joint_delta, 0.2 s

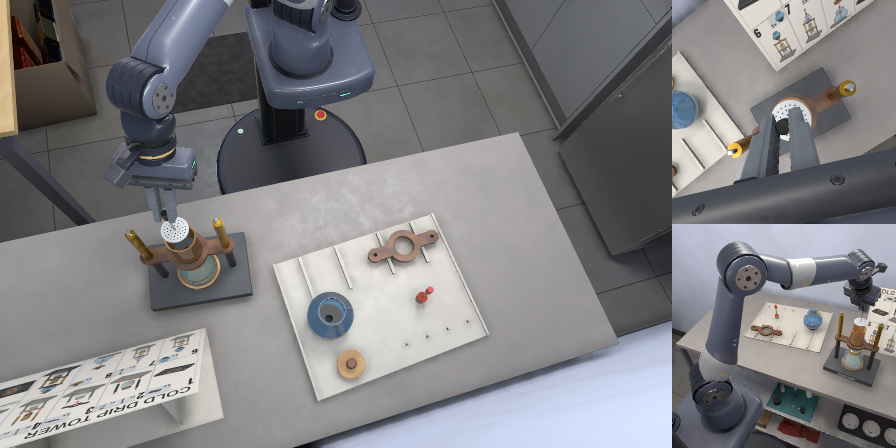R joints 42 31 67 11 58 153, 516 -359 344, 40 -14 -90, -33 -94 0, 12. Torso joints 545. Base. Camera 878 -243 1103, -33 19 -92, 28 95 9

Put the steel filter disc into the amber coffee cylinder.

R499505514502481496488 B500500500
